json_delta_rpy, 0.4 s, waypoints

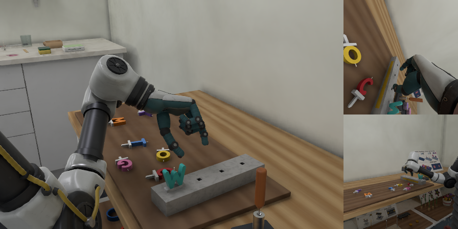R 372 -467 93, -36 -46 -81, 61 -78 17, 30, tips 15 15 124, 15 78 125, 7 43 74, -10 41 65, -21 38 59. Base. Camera -251 -514 399, 93 13 -35, 13 -99 -3

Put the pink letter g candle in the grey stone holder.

{"arm": {"position": {"x": 33.6, "y": 31.4, "z": 2.1}, "rotation": {"roll": 14.6, "pitch": -21.2, "yaw": -1.2}, "thumb": {"thumb_x": 0.0, "thumb_y": 0.1, "thumb_z": 0.0}, "index": {"index_x": 0.0, "index_y": 0.7, "index_z": 0.0}, "middle": {"middle_x": 0.0, "middle_y": 0.0, "middle_z": 0.1}, "ring": {"ring_x": 0.0, "ring_y": 0.0, "ring_z": 0.7}, "little": {"little_x": 0.2, "little_y": 0.0, "little_z": 0.1}}}
